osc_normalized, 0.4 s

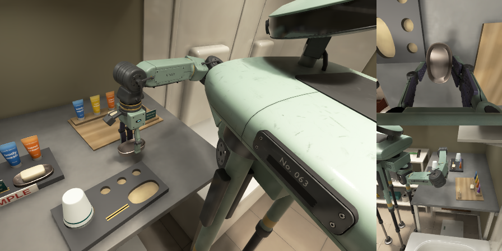R 448 269 921, 1 0 -100, 94 33 1, 56. Base. Camera -92 371 1408, 70 -41 -58, -40 -90 14

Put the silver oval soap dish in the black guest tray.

[-0.595, -0.015, -0.014, -0.004, -0.001, 0.032, 0.18, 0.000, 0.000, 0.000]
